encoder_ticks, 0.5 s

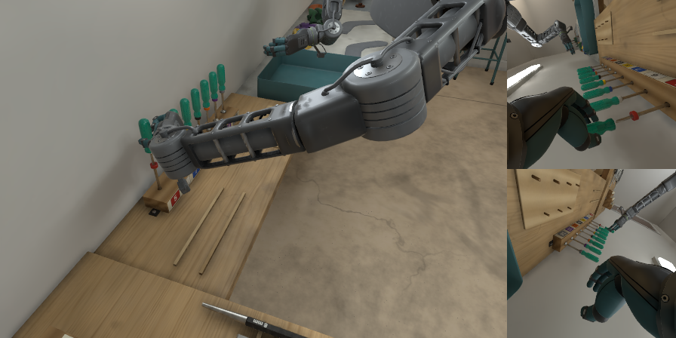R joints 42 97 -121 138 -84 -70 53, 302 -372 207, 84 -52 -17, 52 85 1, 37, tips 15 21 125, 23 73 125, 6 73 125, -10 41 66. L joints 72 40 -98 61 -5 49 -1, 681 146 212, 74 -54 -39, 57 82 -4, 20, tips 15 -27 124, 25 -62 126, 6 -63 125, -10 -43 55. Torso joints 617. Base. Camera 532 822 667, -11 -75 -65, -99 14 0
2526,3149,668,3614,1087,1249,2649,37,15,21,125,23,73,125,6,73,125,-10,41,66,2866,2499,932,2745,1989,2601,2037,20,15,-27,124,25,-62,126,6,-63,125,-10,-43,55,617,0,0,2048

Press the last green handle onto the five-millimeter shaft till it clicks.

2526,3148,668,3614,1087,1249,2649,37,15,21,125,23,73,125,6,73,125,-10,41,66,2849,2487,937,2725,1993,2608,2026,5,17,-42,120,23,-53,123,6,-58,123,-10,-43,55,617,0,0,2048
